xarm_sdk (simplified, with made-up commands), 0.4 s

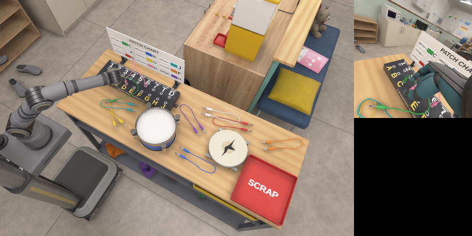R 495 -199 199, -13 30 -95, 92 40 0, 13, tips 13 21 105, 13 58 105, 5 37 62. Base. Camera -11 -874 1259, 39 22 -89, 48 -88 0
arm.set_servo_cartesian([494.8, -198.6, 199.1, -179.9, -19.1, 113.5])
arm.set_gripper_position(139)
arm.move_thumb(12.7, 21.4, 104.6)
arm.move_index(13.2, 57.7, 105.3)
arm.move_middle(5.4, 36.7, 62.2)
base.move(0.0, 0.0, 0.0)

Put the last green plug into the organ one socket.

arm.set_servo_cartesian([494.2, -204.5, 92.4, -179.9, -26.4, 130.9])
arm.set_gripper_position(141)
arm.move_thumb(12.9, 21.5, 104.4)
arm.move_index(12.7, 58.0, 105.2)
arm.move_middle(5.4, 36.9, 61.8)
base.move(0.1, 0.1, 0.0)
